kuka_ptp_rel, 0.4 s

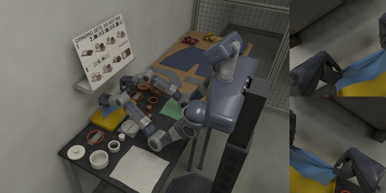R joints -3 40 -8 75 2 -55 14, 703 -106 157, 37 17 -92, 93 -2 37, 0, tips 14 32 125, 18 46 124, 6 45 63, -10 43 55, -22 42 51. L joints -8 41 -4 72 2 -54 13, 706 75 156, 36 -19 -91, -93 2 -37, 0, tips 14 -29 124, 18 -43 123, 7 -45 63, -10 -43 56, -22 -42 51. Torso joints 604. Base. Camera -92 982 1170, 38 -68 -63, -87 -49 1

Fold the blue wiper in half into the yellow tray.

R: PTP_REL {A1 -0.29, A2 5.89, A3 0.27, A4 -13.93, A5 1.06, A6 8.07, A7 -0.87}
L: PTP_REL {A1 0.15, A2 6.01, A3 0.22, A4 -14.34, A5 0.33, A6 8.39, A7 -0.65}
L: GRIP(0.0)
